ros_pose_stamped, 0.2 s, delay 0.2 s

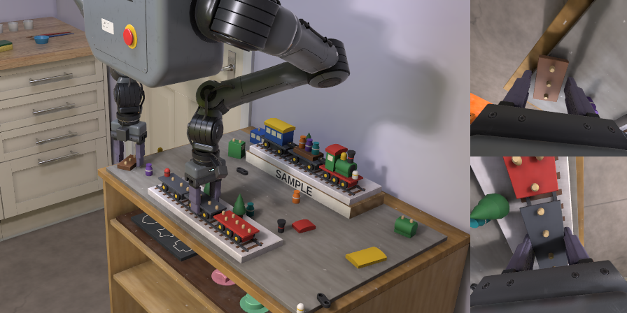R 140 1 62, 0 0 -100, -100 0 0, 50. L 147 393 31, -1 0 -100, 50 -86 0, 58. Base. Camera -706 -1137 871, 58 70 -43, 78 -62 4
right_pose: {position: {x: 0.1402, y: 0.0011, z: 0.0615}, orientation: {x: 0.707, y: -0.707, z: 0.001, w: 0.001}}
right_gripper: {position: 0.0496}
left_pose: {position: {x: 0.1469, y: 0.3929, z: 0.0305}, orientation: {x: -0.965, y: -0.260, z: 0.003, w: 0.001}}
left_gripper: {position: 0.0579}
base: {forward: 0.0000, left: 0.0000, turn_left: 0.000}

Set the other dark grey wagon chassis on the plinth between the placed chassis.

right_pose: {position: {x: 0.1398, y: 0.0011, z: 0.0585}, orientation: {x: 0.706, y: -0.708, z: 0.002, w: 0.001}}
right_gripper: {position: 0.0417}
left_pose: {position: {x: 0.1470, y: 0.3929, z: 0.0307}, orientation: {x: -0.966, y: -0.259, z: 0.002, w: 0.001}}
